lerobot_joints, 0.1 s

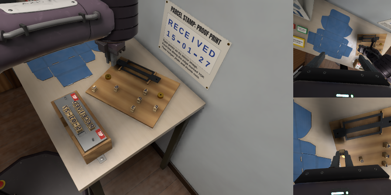R joints 82 8 -104 62 -73 -1 141, 546 -39 71, 0 0 -100, 6 -100 0, 15. L joints 134 14 -133 73 -76 49 144, 571 154 395, 0 0 -100, 9 -100 0, 110. Torso joints 790. Base. Camera 145 -501 635, 51 34 -79, 64 -76 8
{"right_j1.pos": 81.5, "right_j2.pos": 8.4, "right_j3.pos": -103.6, "right_j4.pos": 62.0, "right_j5.pos": -72.8, "right_j6.pos": -1.0, "right_j7.pos": 140.9, "right_grip.pos": 14, "left_j1.pos": 134.1, "left_j2.pos": 13.6, "left_j3.pos": -133.0, "left_j4.pos": 73.0, "left_j5.pos": -76.3, "left_j6.pos": 48.9, "left_j7.pos": 143.8, "left_grip.pos": 100, "t1.pos": 790.0, "forward.pos": 0.0, "left.pos": 0.0, "turn_left.pos": 0.0}

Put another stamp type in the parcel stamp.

{"right_j1.pos": 88.2, "right_j2.pos": 12.4, "right_j3.pos": -106.5, "right_j4.pos": 72.2, "right_j5.pos": -73.2, "right_j6.pos": 3.0, "right_j7.pos": 143.8, "right_grip.pos": 0, "left_j1.pos": 134.1, "left_j2.pos": 13.6, "left_j3.pos": -133.0, "left_j4.pos": 73.0, "left_j5.pos": -76.3, "left_j6.pos": 48.9, "left_j7.pos": 143.8, "left_grip.pos": 100, "t1.pos": 789.6, "forward.pos": 0.1, "left.pos": 0.0, "turn_left.pos": 0.0}
